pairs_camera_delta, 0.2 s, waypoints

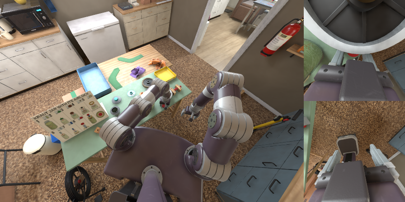R 304 125 847, 0 50 87, 97 23 -13, 94. L 124 47 1037, 2 46 89, 98 18 -11, 56. Base. Camera 935, 0 -50 -87

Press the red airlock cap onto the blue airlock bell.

R: position x=+0 y=+0 z=+0 rotation rx=+0.0 ry=+0.1 rz=-0.1 | L: position x=-2 y=+0 z=+0 rotation rx=+0.0 ry=-0.1 rz=+0.0 grip=-40
